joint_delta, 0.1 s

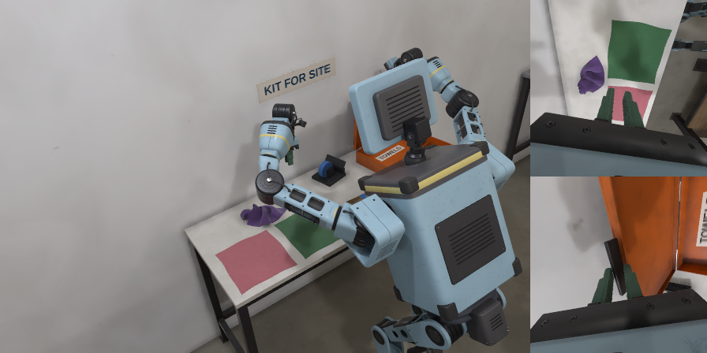R joints 137 43 -81 50 -94 71 -89, 736 -437 392, 72 8 -69, -69 -7 -72, 20. L joints 135 37 -77 83 -78 116 -46, 530 240 326, -1 1 -100, -99 10 1, 16. Torso joints 397. Base. Camera -686 904 1213, 75 -34 -56, -49 -86 -13

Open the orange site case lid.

R498486502473502497486499 L500499500499500500500500
